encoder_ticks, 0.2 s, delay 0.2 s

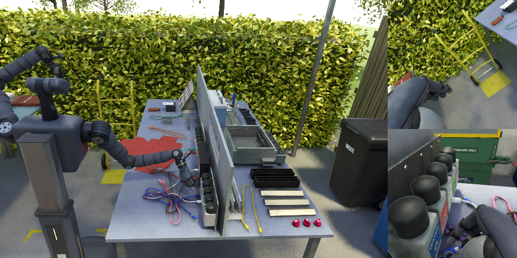R joints 26 15 87 90 -66 -75 106, 78 -752 78, -7 -60 -80, -99 11 0, 0, tips 13 36 123, 16 58 125, 7 44 70, -10 39 64, -22 39 56. L joints 129 33 -83 85 91 -99 52, 531 143 588, 0 0 -100, -100 0 0, 96, tips 15 12 123, 21 -106 124, 4 -106 125, -13 -107 122, -28 -104 102. Torso joints 761. Base. Camera -1145 -631 1081, 89 -7 -45, -6 -100 4
2342,2223,3033,3072,1293,1200,3250,0,13,36,123,16,58,125,7,44,70,-10,39,64,-22,39,56,3517,2424,1108,3017,3084,925,2643,96,15,12,123,21,-106,124,4,-106,125,-13,-107,122,-28,-104,102,761,0,0,2048

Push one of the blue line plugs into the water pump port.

2320,2186,3040,3139,1340,1229,3188,8,14,30,124,15,64,125,7,43,74,-10,40,66,-21,39,58,3517,2424,1109,3017,3084,925,2643,96,15,12,123,21,-106,124,4,-106,125,-13,-107,122,-28,-104,102,761,0,0,2048
